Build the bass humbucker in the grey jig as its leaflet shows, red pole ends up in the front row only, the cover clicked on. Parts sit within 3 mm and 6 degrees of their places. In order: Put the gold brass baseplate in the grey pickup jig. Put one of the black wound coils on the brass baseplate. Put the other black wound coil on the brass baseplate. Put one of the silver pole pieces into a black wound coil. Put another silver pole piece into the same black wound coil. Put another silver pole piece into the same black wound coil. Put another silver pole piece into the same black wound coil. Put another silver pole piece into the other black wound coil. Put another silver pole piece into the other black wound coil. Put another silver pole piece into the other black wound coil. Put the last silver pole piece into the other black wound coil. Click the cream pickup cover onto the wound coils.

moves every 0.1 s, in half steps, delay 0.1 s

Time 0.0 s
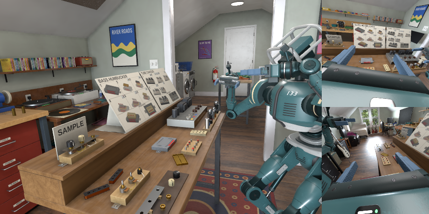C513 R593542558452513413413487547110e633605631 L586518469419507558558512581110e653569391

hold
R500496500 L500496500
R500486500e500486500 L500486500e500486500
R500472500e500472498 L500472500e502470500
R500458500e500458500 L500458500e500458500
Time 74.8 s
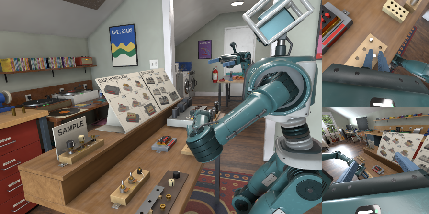C513 R576509547410513457456487589110e650572584 L541605498499578562600500502016e528560390

hold
L500500500500500500484
hold
hold
hold
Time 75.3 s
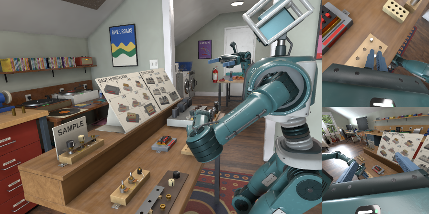C513 R576509547410513457456487589110e650572584 L541605498499578562600500502008e528560390

L500490500
L498476501
L483460506
L460450514e480464514
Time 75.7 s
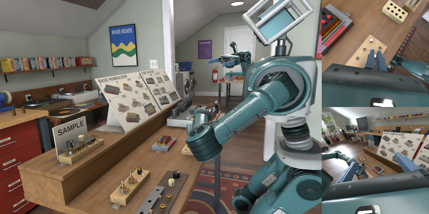C513 R576509547410513457456487589110e650572584 L540601498499578562600500502008e527558390

L436456524
L418472532
L409484536
L404486536
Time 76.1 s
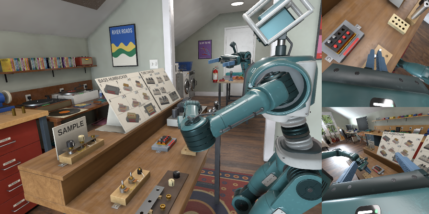C513 R576509547410513457456487589110e650572583 L526594504499579562600500502008e523552396

L406486535501498502500
L412488533
L422496528
L438510523
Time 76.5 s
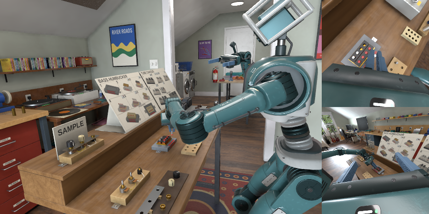C513 R576509547410513457456487589110e650572583 L506591511499579562600500502008e520550404

L457522516
L477526508
L492520502
L499510498
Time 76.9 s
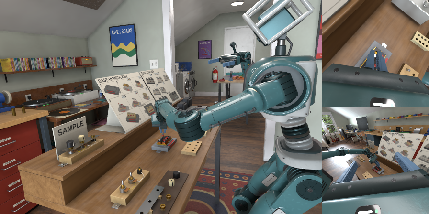C513 R576509547410513457456487589110e650572583 L499595514498578562600500502008e520552408

hold
hold
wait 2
L500502500
L498504501
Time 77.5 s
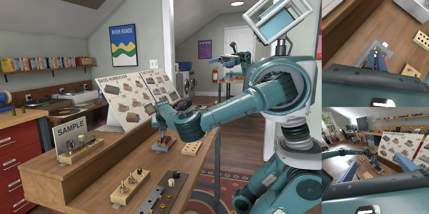C513 R576509547410513457456487589110e650572583 L499596514498578562600500503008e520552408

L498508501
L500510500
L500510500
L500510500
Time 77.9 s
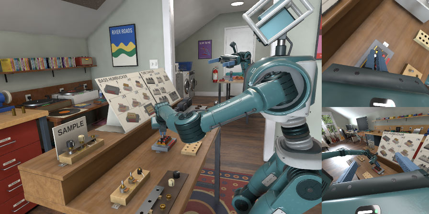C513 R576509547410513457456487589110e650572583 L499598514498578562600500503008e521553408

L500510500
L500510500
L500510500
L500510500
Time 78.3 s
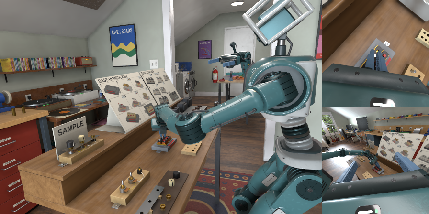C513 R576509547410513457456487589110e650572583 L498600514498578562600500503008e521554408

L500508500
hold
hold
L500504500499500498510
L500504500499500498508
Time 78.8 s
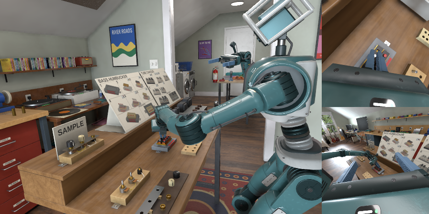C513 R576509547410513457456487589110e650572583 L498601514498578562600500503008e521555408

hold
hold
L502492499
L506474499
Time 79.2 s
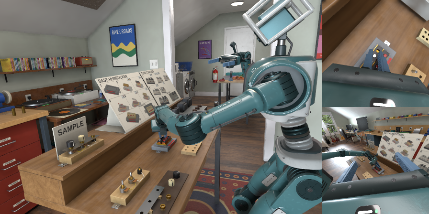C513 R576509547410513457456487589110e650572583 L499601514499579562600500503016e521554408

L526462499
L557466493
L583482489e501492473
L599498489502500499500e504500471
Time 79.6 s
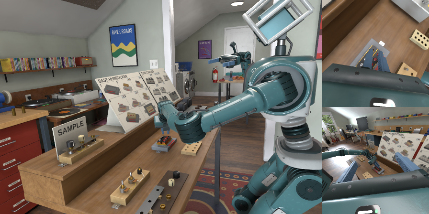C513 R576509547410513457456487589110e650572583 L507595513498579562600500503016e521552404

L603508489
L602514487
L588522489
L565534493
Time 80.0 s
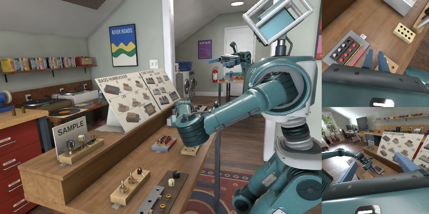C513 R576509547410513457456487589110e650572584 L528597510498578563600500503016e523556401

L542540496500502500500
L522536499
L506524499
hold
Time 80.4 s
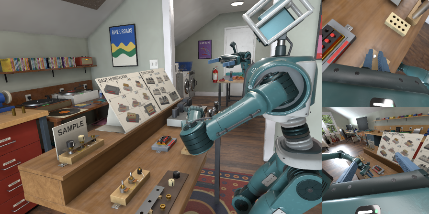C513 R576509547410513457456487589110e650572584 L536604510499578563600500502016e525560401

L500502500
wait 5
L500500500500500500484
hold
hold
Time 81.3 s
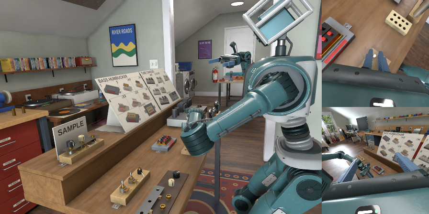C513 R576509547410513457456487589110e650572584 L536605509499578563600500502012e525560401

hold
hold
hold
L498490501
L496474502
